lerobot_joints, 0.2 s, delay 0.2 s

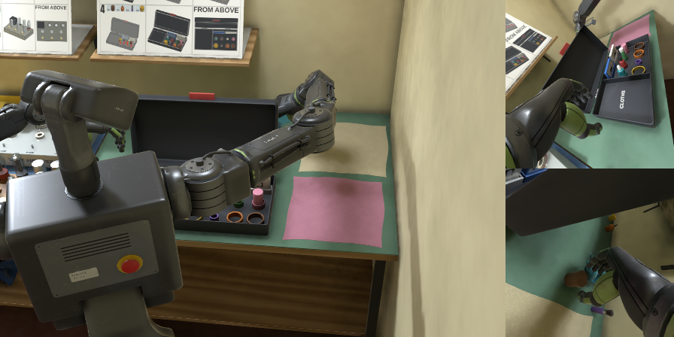R joints 81 68 -95 48 136 -60 -101, 534 -557 889, 28 -15 -95, 50 87 1, 54, tips 15 12 124, 21 81 126, 4 81 126, -12 82 122, -28 84 109. L joints 87 31 -84 102 97 -48 -11, 449 -45 991, 2 -17 -98, -19 97 -17, 55, tips 15 -12 124, 21 -82 125, 4 -82 126, -13 -82 122, -28 -85 109. Torso joints 400. Base. Camera -879 -81 1953, 75 -20 -63, -29 -96 -4
{"right_j1.pos": 81.4, "right_j2.pos": 68.2, "right_j3.pos": -94.6, "right_j4.pos": 48.4, "right_j5.pos": 136.1, "right_j6.pos": -60.4, "right_j7.pos": -101.2, "right_grip.pos": 56, "right_thumb_x.pos": 14.9, "right_thumb_y.pos": 12.4, "right_thumb_z.pos": 124.4, "right_index_x.pos": 20.8, "right_index_y.pos": 81.4, "right_index_z.pos": 125.7, "right_middle_x.pos": 3.6, "right_middle_y.pos": 81.2, "right_middle_z.pos": 125.6, "right_ring_x.pos": -12.4, "right_ring_y.pos": 81.8, "right_ring_z.pos": 121.7, "right_little_x.pos": -27.7, "right_little_y.pos": 83.8, "right_little_z.pos": 109.5, "left_j1.pos": 86.7, "left_j2.pos": 30.6, "left_j3.pos": -84.5, "left_j4.pos": 101.6, "left_j5.pos": 96.9, "left_j6.pos": -47.9, "left_j7.pos": -11.4, "left_grip.pos": 58, "left_thumb_x.pos": 15.2, "left_thumb_y.pos": -11.5, "left_thumb_z.pos": 124.1, "left_index_x.pos": 21.3, "left_index_y.pos": -81.6, "left_index_z.pos": 125.4, "left_middle_x.pos": 3.6, "left_middle_y.pos": -81.9, "left_middle_z.pos": 125.5, "left_ring_x.pos": -12.8, "left_ring_y.pos": -82.3, "left_ring_z.pos": 121.7, "left_little_x.pos": -27.6, "left_little_y.pos": -84.6, "left_little_z.pos": 109.2, "t1.pos": 399.8, "forward.pos": 0.0, "left.pos": 0.0, "turn_left.pos": 0.0}

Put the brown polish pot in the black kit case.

{"right_j1.pos": 78.4, "right_j2.pos": 68.0, "right_j3.pos": -93.8, "right_j4.pos": 48.6, "right_j5.pos": 137.2, "right_j6.pos": -58.6, "right_j7.pos": -103.0, "right_grip.pos": 52, "right_thumb_x.pos": 14.9, "right_thumb_y.pos": 15.3, "right_thumb_z.pos": 124.4, "right_index_x.pos": 20.8, "right_index_y.pos": 79.4, "right_index_z.pos": 125.7, "right_middle_x.pos": 3.6, "right_middle_y.pos": 79.8, "right_middle_z.pos": 125.6, "right_ring_x.pos": -12.4, "right_ring_y.pos": 80.6, "right_ring_z.pos": 121.7, "right_little_x.pos": -27.8, "right_little_y.pos": 82.8, "right_little_z.pos": 109.4, "left_j1.pos": 86.7, "left_j2.pos": 30.6, "left_j3.pos": -84.4, "left_j4.pos": 101.6, "left_j5.pos": 96.9, "left_j6.pos": -47.9, "left_j7.pos": -11.4, "left_grip.pos": 58, "left_thumb_x.pos": 15.5, "left_thumb_y.pos": -11.9, "left_thumb_z.pos": 124.1, "left_index_x.pos": 20.5, "left_index_y.pos": -81.2, "left_index_z.pos": 125.5, "left_middle_x.pos": 3.6, "left_middle_y.pos": -81.4, "left_middle_z.pos": 125.6, "left_ring_x.pos": -12.7, "left_ring_y.pos": -82.5, "left_ring_z.pos": 121.7, "left_little_x.pos": -27.4, "left_little_y.pos": -84.6, "left_little_z.pos": 109.2, "t1.pos": 399.8, "forward.pos": 0.0, "left.pos": 0.0, "turn_left.pos": 0.0}
